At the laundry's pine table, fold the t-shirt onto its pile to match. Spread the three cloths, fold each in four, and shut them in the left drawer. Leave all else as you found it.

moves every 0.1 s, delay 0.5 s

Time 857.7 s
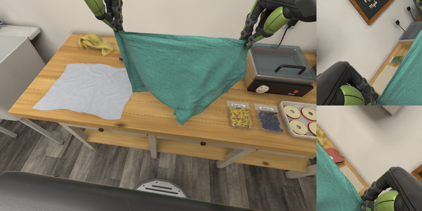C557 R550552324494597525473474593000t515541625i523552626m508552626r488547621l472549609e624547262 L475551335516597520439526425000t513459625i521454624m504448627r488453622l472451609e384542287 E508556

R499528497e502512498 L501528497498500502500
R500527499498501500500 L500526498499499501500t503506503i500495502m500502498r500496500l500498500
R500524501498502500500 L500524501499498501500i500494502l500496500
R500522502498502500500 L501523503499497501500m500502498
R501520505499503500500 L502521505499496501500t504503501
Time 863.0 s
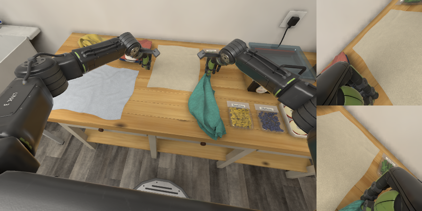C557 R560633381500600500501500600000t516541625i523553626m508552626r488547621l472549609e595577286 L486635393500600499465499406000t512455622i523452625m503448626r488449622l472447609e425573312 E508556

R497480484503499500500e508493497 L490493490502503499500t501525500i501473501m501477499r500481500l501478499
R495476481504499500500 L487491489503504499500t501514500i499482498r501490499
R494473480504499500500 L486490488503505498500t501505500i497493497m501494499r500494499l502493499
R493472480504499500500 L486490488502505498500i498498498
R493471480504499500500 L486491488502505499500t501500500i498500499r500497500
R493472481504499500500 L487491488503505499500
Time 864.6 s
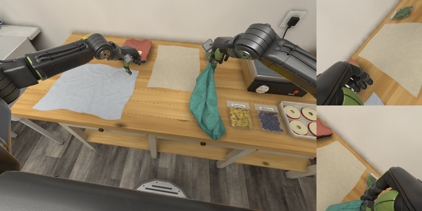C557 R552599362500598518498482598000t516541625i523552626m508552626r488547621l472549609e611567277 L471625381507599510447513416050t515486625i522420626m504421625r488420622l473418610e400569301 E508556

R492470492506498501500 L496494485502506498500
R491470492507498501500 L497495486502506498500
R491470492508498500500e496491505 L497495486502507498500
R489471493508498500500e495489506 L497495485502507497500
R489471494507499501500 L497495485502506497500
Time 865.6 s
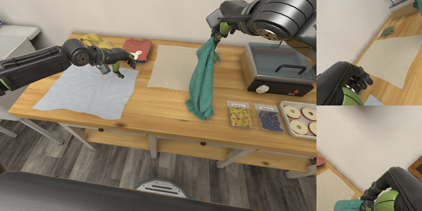C557 R543565354497591541493459591000t516541625i523552626m508552626r488547621l472549609e612556278 L466618367518597517431525432051t515486624i522420626m504421625r488420622l473418610e385566288 E508556

R486470498508499501500 L497496486502506497500
R487472498507499501500 L498496487502506498500
R490476499506499500500e491491507 L499497489502505498500
R493482499505499500500e495493504 L499498491502504499500
R495488499 L499499493
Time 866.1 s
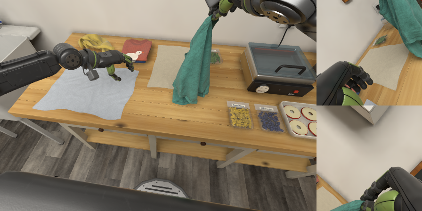C557 R536550353494585552491448585000t516541625i523552626m508552626r488547621l472549609e609552281 L465616361523596518425529441051t515486624i522420626m504421625r488420622l473418610e382565283 E508556

L500499495500501500500
R500498498501500500500
hold
L501500499
R500500498
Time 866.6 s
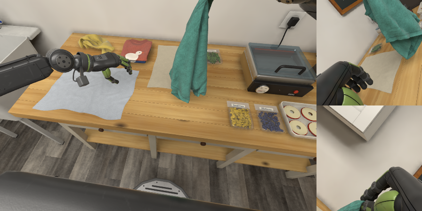C557 R530537353492579561490439579000t516541625i523552626m508552626r488547621l472549609e604546285 L463614356529594519421534449051t515486624i522420626m504421625r488420622l473418610e379565278 E508556

hold
L501500498
L502500498
hold
hold
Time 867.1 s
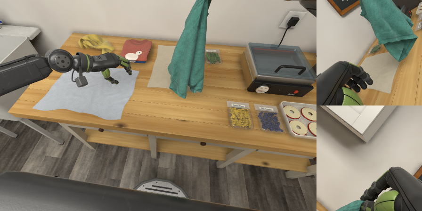C557 R530537353493579561490438578000t516541625i523552626m508552626r488547621l472549609e604545285 L463614355529594518421534449051t515486624i522420626m504421625r488420622l473418610e378565278 E508556

hold
hold
hold
hold
hold
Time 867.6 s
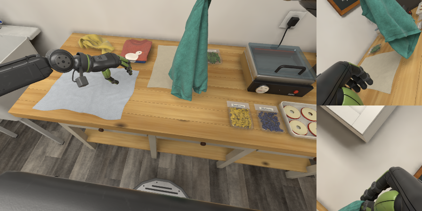C557 R530537353493579561490438578000t516541625i523552626m508552626r488547621l472549609e604545285 L464614355529594518421534449051t515486624i522420626m504421625r488420622l473418610e379565278 E508556

hold
hold
hold
hold
hold
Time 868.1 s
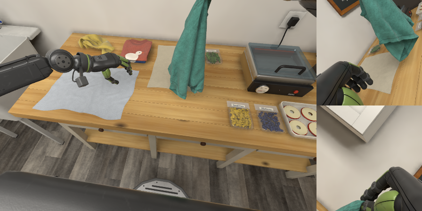C557 R530537353493579561490438578000t516541625i523552626m508552626r488547621l472549609e604545285 L464614355529594518421534449051t515486624i522420626m504421625r488420622l473418610e379565278 E508556

hold
hold
hold
hold
hold
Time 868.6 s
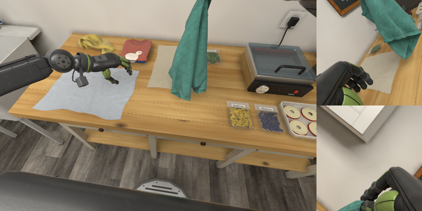C557 R530537353493579561490438578000t516541625i523552626m508552626r488547621l472549609e604545285 L464614355529594518421534449051t515486624i522420626m504421625r488420622l473418610e379565278 E508556

hold
hold
hold
hold
hold
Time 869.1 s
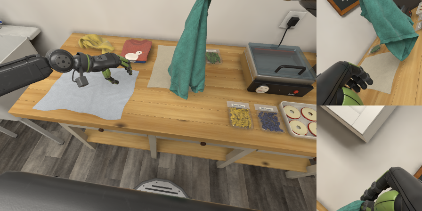C557 R530537353493579561490438578000t516541625i523552626m508552626r488547621l472549609e604545285 L464614355529594518421534449051t515486624i522420626m504421625r488420622l473418610e379565278 E508556

hold
hold
R501500498500498500500 L501499498499499499500
R501500499500496500500 L503498497497499498500
R501500499500494501500 L504497496494498497500
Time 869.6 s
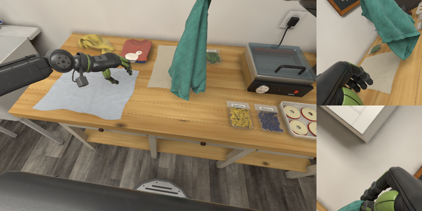C557 R530537353493579561490438578000t516541625i523552626m508552626r488547621l472549609e604545285 L464614355529594518421534449051t515486624i522420626m504421625r488420622l473418610e379565278 E508556

R502500499500491501500 L506495496492497496500
R502500499500489500500 L507494496490495494500
R502499499500488500500 L508494495489495494500
R502500499500488500500 L508494494488495494500
R502500500500488500500 L509494495488495493500
R501500500500488500500 L509494495488495493500
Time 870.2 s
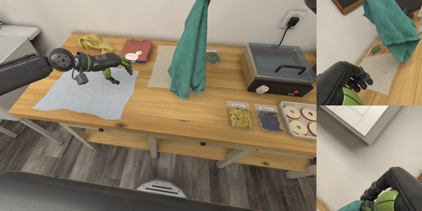C557 R530537354488579560485439577000t516541625i523552626m508552626r488547621l472549609e606547284 L465614355532594513423533445051t515486624i522420626m504421625r488420622l473418610e379565279 E508556

R501500500500487501500 L508495495488495494500
R501500499500487501500 L508495495488495494500
R502500499500488500500 L509495495489495494500e508500512
R502500499500488500500 L509495495489495493500
R501500499500487500500 L509495495489495493500
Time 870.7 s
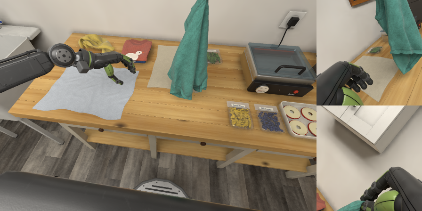C557 R530537354476579556468439572000t515540625i523552626m508552626r488547621l472549609e611550279 L469610352542591497433529432051t515486624i522420626m504421625r488420622l473418610e380565280 E508556

R500500500500487500500 L509496495490494493500
R501500500500487500500e496504505 L508496494491493492500
R501500500500487501500 L508496494491493491500
R501499499501487501500 L509496494492493490500
R500500499500487500500 L510496494492493490500
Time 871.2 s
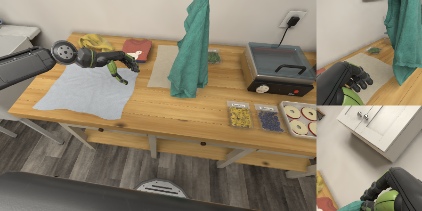C557 R531536355463579549453439563000t515540625i523552626m508552626r488547621l472549609e614552276 L474607350554582482443520421051t515486624i522420626m504421625r488420622l473418610e381564282 E508556

R501500500500487500500 L510497494492493491500
R501500500500487500500 L510496494492493491500
R501500499501486500500 L510497493492492491500
R500500499501486500500 L510497493492492491500
R500500499500487500500 L511497494492493491500
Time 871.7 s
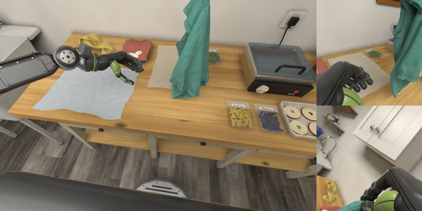C557 R531537355452579539440438550000t515541625i523552626m508552626r488547621l472549609e613554277 L479605347568569477456514411051t515486624i522420626m504421625r488420622l473418610e381565282 E508556

R500500500500489500500 L511496494493494492500
R501500500500491500500 L509497494494495493500
R501500499500493500500 L507497495496496495500
R500500498500495500500 L505499496498497497500
L503499497499499498500
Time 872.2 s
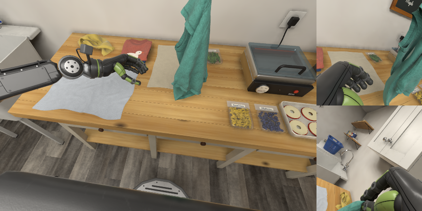C557 R531536356444578527429438534000t515541625i523552626m508552626r488547621l472549609e608557282 L485602345582553478470506405051t515486624i522420626m504421625r488420622l473418610e380566281 E508556

hold
hold
hold
hold
hold
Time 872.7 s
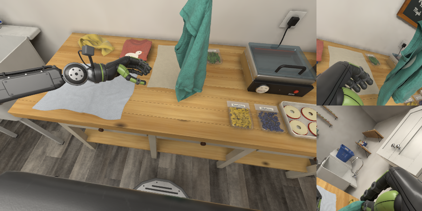C557 R531537356441578519425438524000t515541625i523552626m508552626r488547621l472549609e602557286 L488601344589542480478500402051t515486624i522420626m504421625r488420622l473418610e380565281 E508556

R501500498
hold
hold
R501500497 L502499498
hold
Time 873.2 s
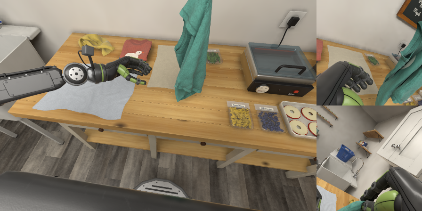C557 R531537356441578519425438524000t515541625i523552626m508552626r488547621l472549609e602557286 L488601343589542480478500402051t515486624i522420626m504421625r488420622l473418610e380566281 E508556

hold
hold
hold
hold
hold
L502501498t500496500i499504499m500504500r500504500l500502500
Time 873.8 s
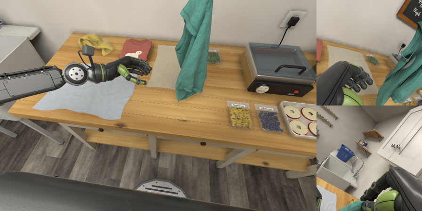C557 R531537356441579519425438524000t515541625i523552626m508552626r488547621l472549609e603557286 L489601343589542480478500402051t515486624i522420626m504421625r488420622l473418610e381566281 E508556

L503503497t500495500i499506499m500505500r500505500l500503500
L505507496500499498500t500495500i500506500m500505500r500505500l500503500
L507509495499499497500t500496500i500505500m500505500r500505500l500503500
L508511495499500497500t500496500m500503500l500504500
L509510495499500497500t500496500i500502500l500504500
L510511495499500497500t501485497i500508499m500504499
L510511495500500496500t500497500i500502500m500501500
L510511494500500496500t499503501i500498500m500499500
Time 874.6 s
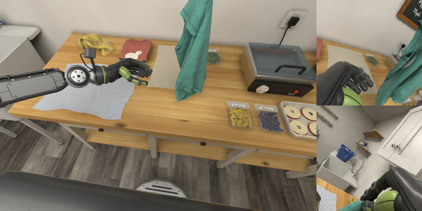C557 R531537356441579519425438524000t515541625i523552626m508552626r488547621l472549609e602557286 L490603343590540480478500402040t515481624i521426625m504426625r488425622l473422610e381567282 E508556

L510511494499500496500
L511509495499500496500
L511509496499500496500t500502500
L511508496499500497500
L511508495499500497500
